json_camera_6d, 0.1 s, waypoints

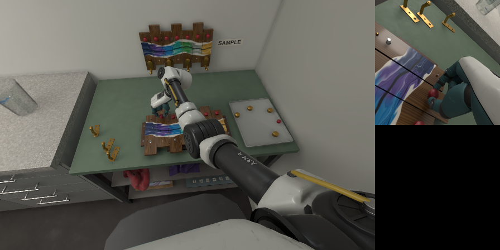R -128 -49 804, 0 59 81, -99 9 -6, 5, tips 15 33 124, 15 62 125, 7 44 63, -10 43 56, -22 42 51. Base. Head -14 54. Camera 685, 0 -59 -81
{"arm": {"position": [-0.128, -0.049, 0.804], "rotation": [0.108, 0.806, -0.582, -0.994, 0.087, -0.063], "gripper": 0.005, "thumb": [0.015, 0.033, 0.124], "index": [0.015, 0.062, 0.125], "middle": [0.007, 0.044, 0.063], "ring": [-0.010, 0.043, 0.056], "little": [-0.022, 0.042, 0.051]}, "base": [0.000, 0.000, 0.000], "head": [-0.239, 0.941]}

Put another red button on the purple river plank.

{"arm": {"position": [-0.127, -0.045, 0.810], "rotation": [0.108, 0.806, -0.582, -0.994, 0.087, -0.063], "gripper": 0.000, "thumb": [0.016, 0.043, 0.121], "index": [0.017, 0.051, 0.122], "middle": [0.007, 0.044, 0.064], "ring": [-0.010, 0.043, 0.056], "little": [-0.021, 0.042, 0.051]}, "base": [0.000, 0.000, -0.001], "head": [-0.241, 0.941]}
